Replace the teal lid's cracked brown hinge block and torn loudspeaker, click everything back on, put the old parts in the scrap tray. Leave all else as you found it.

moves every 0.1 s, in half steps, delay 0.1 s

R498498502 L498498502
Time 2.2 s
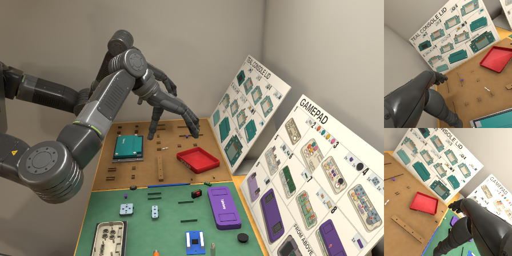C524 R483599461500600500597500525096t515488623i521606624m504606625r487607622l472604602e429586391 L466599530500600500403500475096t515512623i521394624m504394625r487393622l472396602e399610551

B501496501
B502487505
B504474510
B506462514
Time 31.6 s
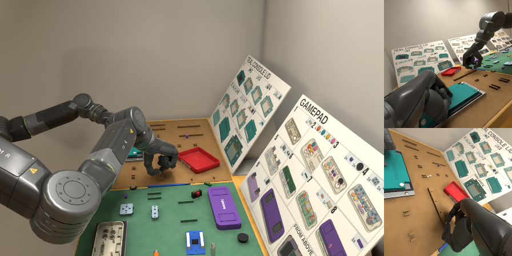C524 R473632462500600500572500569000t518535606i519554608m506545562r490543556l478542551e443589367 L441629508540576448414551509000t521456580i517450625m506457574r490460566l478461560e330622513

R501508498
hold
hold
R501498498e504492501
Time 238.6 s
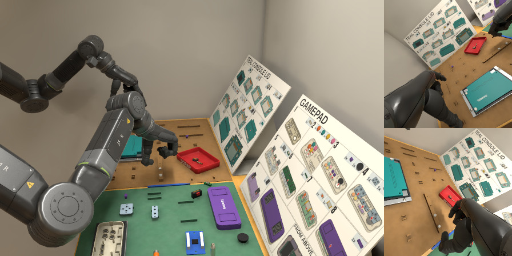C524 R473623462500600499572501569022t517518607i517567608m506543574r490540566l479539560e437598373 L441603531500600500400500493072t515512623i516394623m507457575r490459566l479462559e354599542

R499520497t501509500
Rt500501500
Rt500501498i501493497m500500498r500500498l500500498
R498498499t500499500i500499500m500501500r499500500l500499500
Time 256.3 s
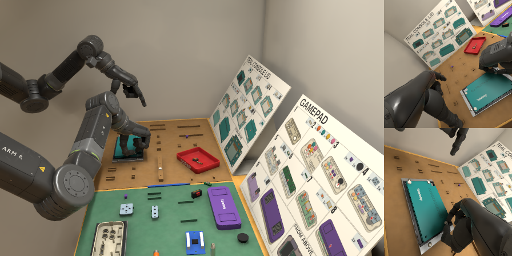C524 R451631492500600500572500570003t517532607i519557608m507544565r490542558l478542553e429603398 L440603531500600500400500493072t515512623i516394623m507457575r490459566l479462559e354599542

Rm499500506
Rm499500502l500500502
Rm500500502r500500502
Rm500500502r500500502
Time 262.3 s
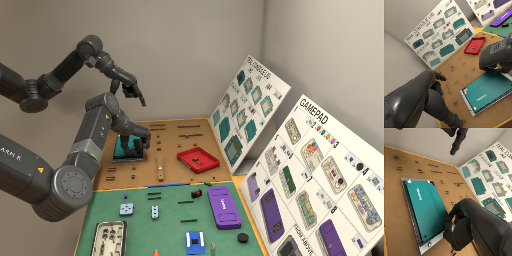C524 R451632492501600501572499570000t517539604i520550606m506544568r490541560l478541555e429604398 L440603531500600500400500493072t515512623i516394623m507457575r490459566l479462559e353599542

R498514496r500501497l500501498
R498502496m500500497l500501498
R498492496m500501498r500501498
R498484496t503515492m500501498
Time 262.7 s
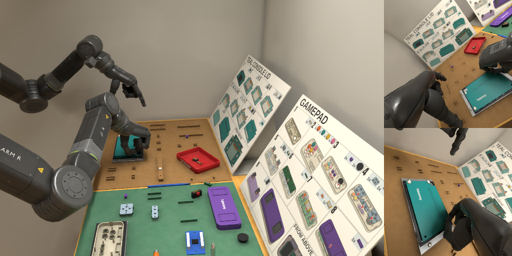C524 R451632492500600500572499570000t516540605i520550606m507544565r490543557l478541552e429604398 L440603531500600500400500493072t515512623i516394623m507457575r490459566l479462559e353599542

R499482497
R499486497
Rt503515490
hold
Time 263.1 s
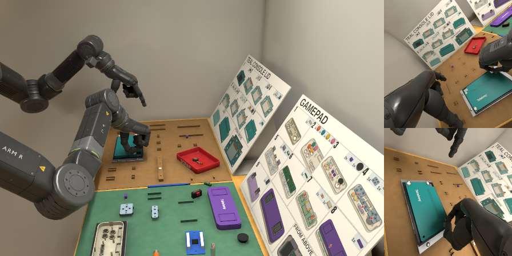C524 R451629492500600500572500570000t516540606i519550607m507545563r490543556l478542551e430603399 L440603531500600500400500493072t515512623i516394623m507457575r490459566l479462559e353599542

hold
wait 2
R508486488t503513492i503490492m500500498r499500498l500500499
R520478477t503509494i502493494m500499500r499500499
R542474456t501500497i500503498m500500502r500498504l501499504
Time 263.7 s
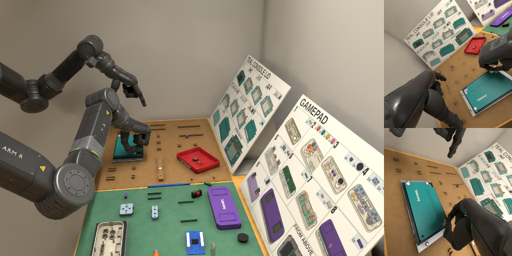C524 R452629492500600500572500570000t516540606i519550607m507545563r490543556l478542551e430603398 L440603531500600500400500493072t515512623i516394623m507457575r490459566l479462559e354599542

R560480439t501491500i499513500m500497508r500498508l501498507
R571488427t501488502i499515502m500499511r500498509l501498508
R573498426t500490502
R562508436t500496501i499504501r500499503l500500502e516490443
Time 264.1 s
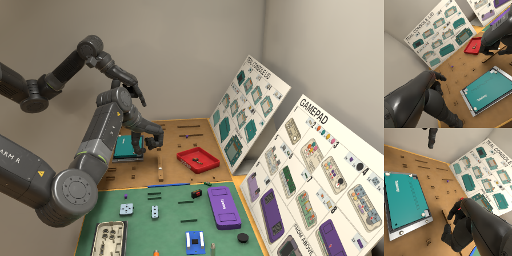C524 R464625480500600500572500570006t517532606i518563608m507543571r490541564l479539558e434601390 L440603531500600500400500493072t515512623i516394623m507457575r490459566l479462559e354599542

R548512450l500500501e511492455
R528516468r500500501
R513516485
R501512496i500499500
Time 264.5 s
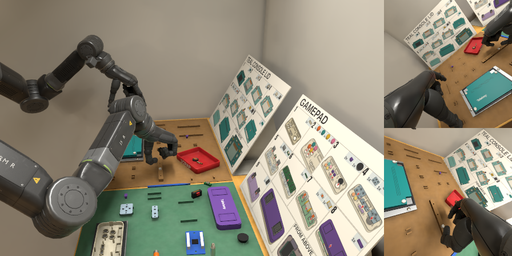C524 R473628471500600500572500570009t517530606i518564608m507544574r490540566l479539559e436600381 L440603531500600500400500493072t515512623i516394623m507457575r490459566l479462559e353599542

Rt500501500
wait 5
R499498497
hold
hold
hold
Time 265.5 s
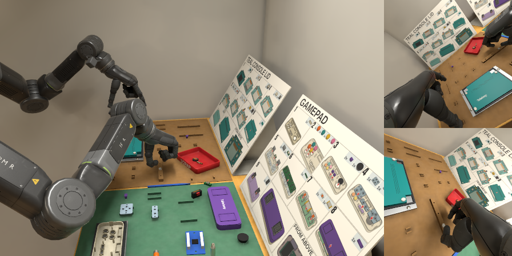C524 R473629471500600500572500570008t517531606i518564608m507544574r490540566l479539560e436600380 L440603531500600500400500493072t515512623i516394623m507457575r490459566l479462559e353599542

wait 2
R498506499
R498516499
R498520499
R499518497
R499512497
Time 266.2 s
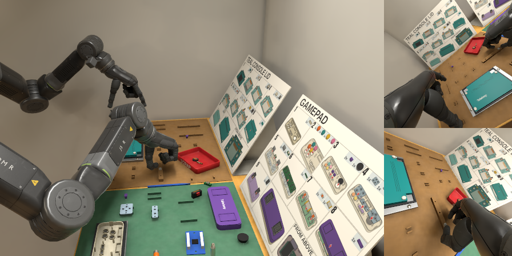C524 R473632471500600500572500570008t517531606i518564608m507544574r490540566l479539560e435601380 L440603531500600500400500493072t515512623i516394623m507457575r490459566l479462559e353599542

R498508496
hold
hold
R498498499
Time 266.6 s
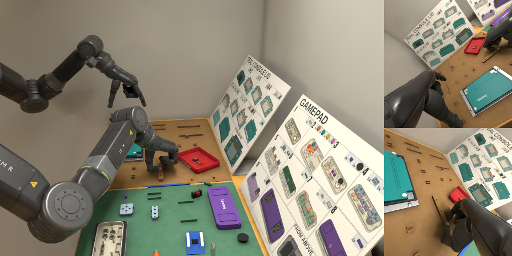C524 R473634471500600500572500570008t517531606i518564608m507544574r490540566l479539560e434602380 L440603531500600500400500493072t515512623i516394623m507457575r490459566l479462559e353599542

Rt500504500i500495500
hold
Ri501495500
Rt500502500i501494500
Rt500502500i501495500
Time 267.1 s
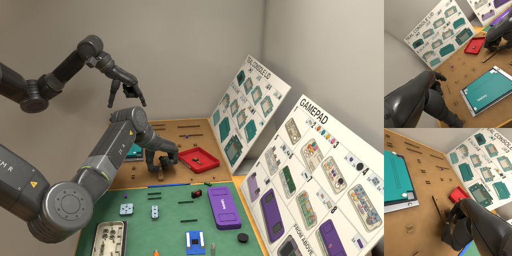C524 R473634471500600500572500570002t517534607i518559608m507544574r490540566l479539560e434602380 L440603531500600500400500493072t515512623i516394623m507457575r490459566l479462559e353599542

Rt500502500i500495500
Rt500502500i500495500
Rt500500499i500498499
Rt501503497i501495496m500500499r500500498l500500498
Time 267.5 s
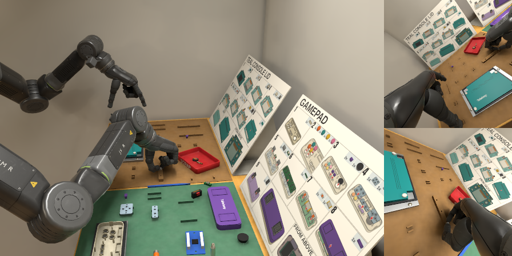C524 R473634471500600500572500570000t517535607i519555609m507544574r490540566l479539560e434602380 L440603531500600500400500493072t515512623i516394623m507457575r490459566l479462559e353599542

Rm500500497r500500497
Rt501507497i501494497l501500497
Ri501493497m500500497r500500497
Rt500508496m500500497r500500497l501501498
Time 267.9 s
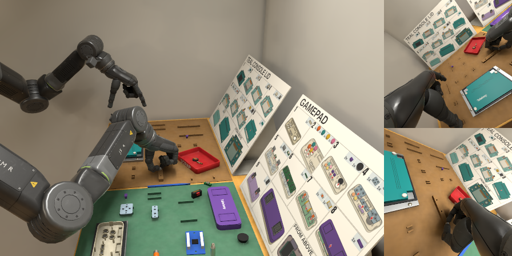C524 R473634471500600500572500570000t518535606i519554608m507544571r490540564l478539558e434602380 L440603531500600500400500493072t515512623i516394623m507457575r490459566l479462559e353599542

Rt501508496i502492495m500500497l500500498
Rt501509496i502491495m500500497r500500497l500500498
Rt501510495i502491494m500500497l500500498
hold
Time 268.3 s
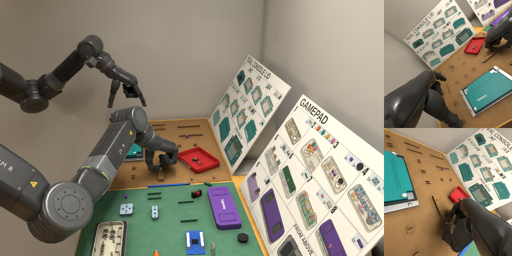C524 R473634471500600500572500570000t517535607i520554609m507544568r490540561l479540555e434602380 L440603531500600500400500493072t515512623i516394623m507457575r490459566l479462559e353599542

Rm500500497r500501498l500501498
Rt501508496i500492495r500501498l500501498
R499494497t501507496m500501498r500501498
R499488497t501507497i500493496m500501498r500501498l500501498
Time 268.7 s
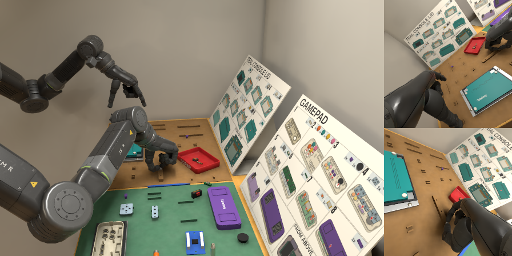C524 R473634471500600500572500570000t517535607i520554609m507544564r490541558l478541553e434602380 L440603531500600500400500493072t515512623i516394623m507457575r490459566l479462559e353599542

R499480497t501506497
R493474500i501494496r500501499
R484466506r500502499
R463464519
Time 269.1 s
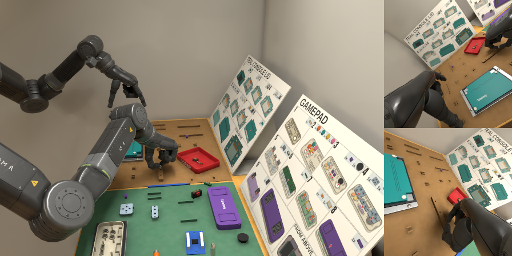C524 R473631471500600500572500570000t517535607i519554609m507545563r490542556l478541551e435601380 L440603531500600500400500493072t515512623i516394623m507457575r490459566l479462559e353599542

R437468533
R414478546
R399486553
R399492553
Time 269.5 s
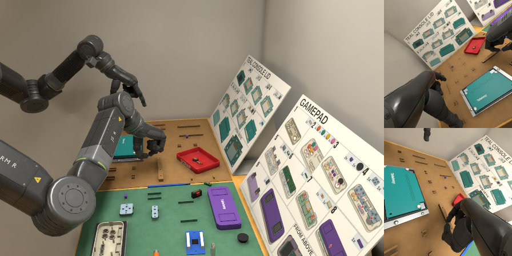C524 R462626477500600500572500570000t517535607i519554609m507545563r490543556l478542551e434602385 L440603531500600500400500493072t515512623i516394623m507457575r490459566l479462559e353599542

R404498549
R416502542e477510545
R434506533502500501500
R453510524
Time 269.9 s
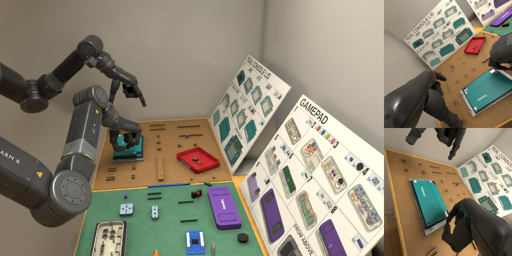C524 R444625487500600500572500570000t518535607i519554609m507545563r490543556l478542551e429605396 L440603531500600500400500493072t515512623i516394623m507457575r490459566l479462559e353599542

R472514513
R488512504
R496508499
hold
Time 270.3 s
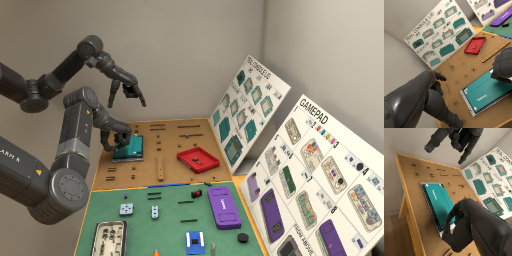C524 R437628491500600500572500570000t518535607i519554609m507545563r490543556l478542551e426607399 L440603531500600500400500493072t515512623i516394623m507457575r490459566l479462559e354599542

hold
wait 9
R498502499
R498508499
R498512499
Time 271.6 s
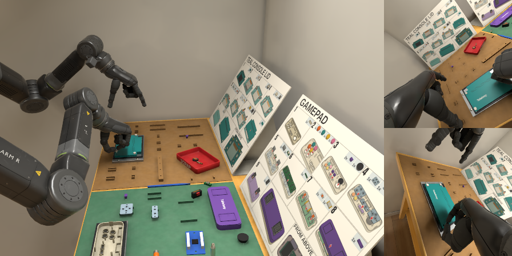C524 R437628491500600501572500570000t518535607i519554609m507545563r490543556l478542551e426607399 L440603531500600500400500493072t515512623i516394623m507457575r490459566l479462559e354599542

R498512499
hold
hold
hold
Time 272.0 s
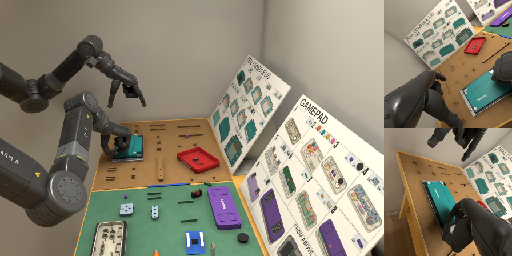C524 R437631491500600500572500570000t518535607i519554609m507545563r490543556l478542551e425608398 L440603531500600500400500493072t515512623i516394623m507457575r490459566l479462559e354599542

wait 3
R499500497
Rt500504498i501496497
Rt500501499i500499499
Rt500499500i500501500
Rt500498500
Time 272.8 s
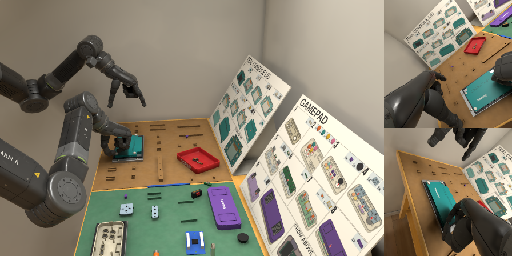C524 R437631491500600501572500570000t517535607i519554608m507545563r490543556l478542551e425608398 L440603531500600500400500493072t515512623i516394623m507457575r490459566l479462559e354599542

Rt500497500i500502500
Rt500496500i499507500m500499504r500499502l500499501
Rt500499500m500498507r500498506l501498505
Rt500502500m499499509r500498505l500499504
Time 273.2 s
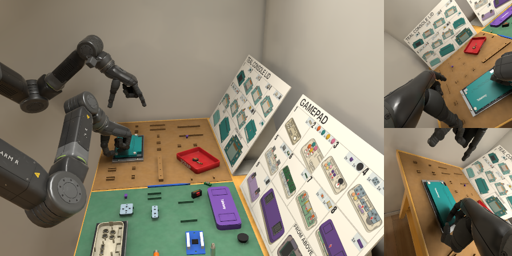C524 R437631491500600501572500570005t517531607i518558608m507544564r490543556l478541551e425608398 L440603531500600500400500493072t515512623i516394623m507457575r490459566l479462559e354599542

Rr500497505l501499506
Rm500501505r500498504
Ri500499499m500500502l501499504
Rm500500502r500500502l500500502
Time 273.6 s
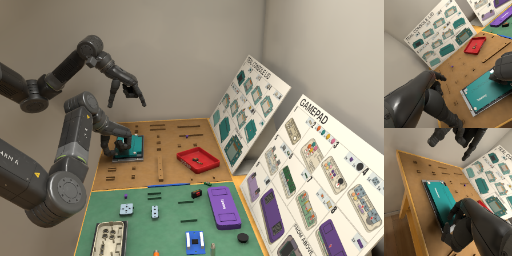C524 R437631491500600501572500570004t517533607i518561609m506543573r490539563l479539558e425608398 L440603531500600500400500493072t515512623i516394623m507457575r490459566l479462559e354599542

Rr500500502
Rr500501501l500500501
Rr500501501
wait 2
R499492497
R499490497
R501490496
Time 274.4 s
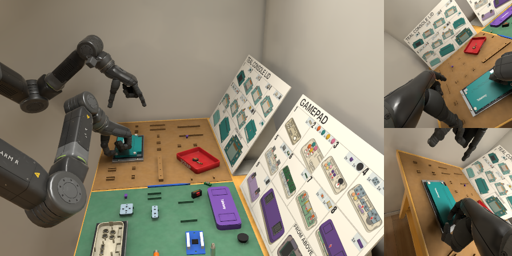C524 R437631491500600500572500570003t517534607i518561608m506543574r490540566l479539560e425608398 L440603531500600500400500493072t515512623i516394623m507457575r490459566l479462559e354599542

R499496494
hold
hold
R499498497i500499500
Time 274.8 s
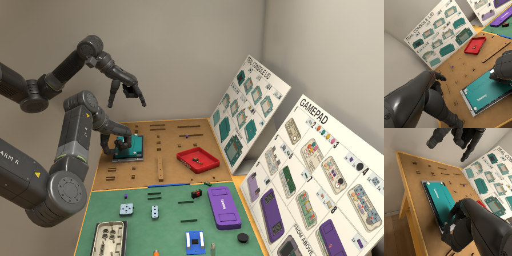C524 R437630490500600501572500570003t517534607i518561608m506543574r490540566l479539560e425607398 L440603531500600500400500493072t515512623i516394623m507457575r490459566l479462559e354599542

Rt500504500i501495500
hold
Ri501495500
Rt500502500i500495500
Ri500495500
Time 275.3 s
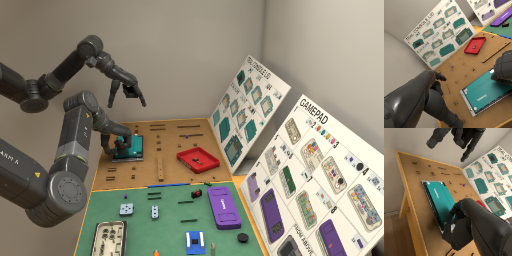C524 R437630490500600501572500570000t518537607i519556608m506543574r490540566l479539560e425607398 L440603531500600500400500493072t515512623i516394623m507457575r490459566l479462559e354599542

Rt500502500
Rt500503500
Rt500504500
R499504497t500500499
R499510497t500503497i501495497m500500499r500500499l500500498
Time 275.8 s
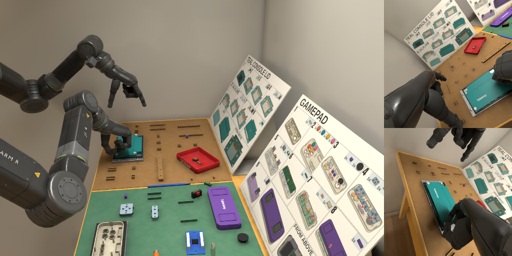C524 R437630490500600501572500570000t517540607i519552609m506543574r490540566l479539560e425607398 L440603531500600500400500493072t515512623i516394623m507457575r490459566l479462559e354599542

R499514497t501502498i501496498m500500497r500500497
R499514497t501506497i501494497l501500497
R498516496t502511494i502490494m500500497r500500497
R498518496t502515491i503486491m500500497r500500497l501501497
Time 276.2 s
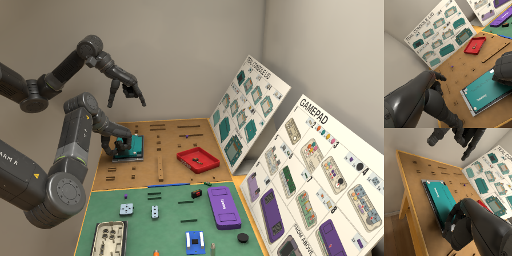C524 R437631490500600501572499570000t517540605i519551607m506543571r491540563l479539558e425608397 L440603531500600500400500493072t515512623i516394623m507457575r490459566l479462559e354599542

R499518497m500500497
Rm500500497r500500497l500500498
R501510496m500500497r499500497l500500498
R501500496m500500497l500500498
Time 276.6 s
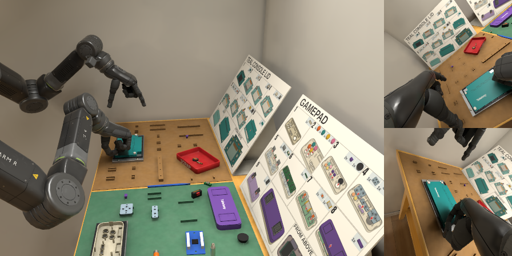C524 R437632491500600501572499570000t517540605i520550606m506543568r491540560l479540555e424608397 L440603531500600500400500493072t515512623i516394623m507457575r490459566l479462559e353599542

R501490496m500500497r500501498l500501498
R498482496l500501498
R498482496m500501498r500501499
Rt503515491r499501499l500501499
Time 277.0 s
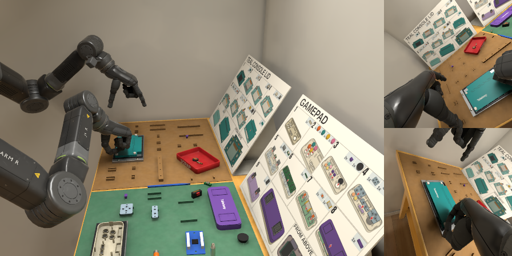C524 R437630490500600500572500570000t517540606i520550607m507543564r491541557l479541552e425608398 L440603531500600500400500493072t515512623i516394623m507457575r490459566l479462559e353599542

R499494497m500501499r499501499l500501499
Rm500501499r500501499
Rr500502499
Rt503515491
Ri503488491m500500499
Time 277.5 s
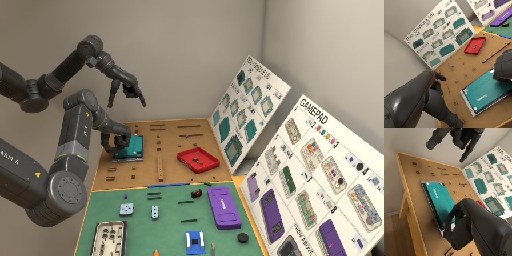C524 R437629490500600501572500570000t517540606i519550607m507545563r490542556l478542551e425607398 L440603531500600500400500493072t515512623i516394623m507457575r490459566l479462559e354599542

Rt502509495i502493495m500501498r500501498l500501498
R498488499t501504498i501497498m500501497
R498474499t500501499i501500500m500501498
R499450497t501493507i499507508m500499501r500499501l500499501
R498432492t499473518i496530519m500497507r500498506l501499503e522476517
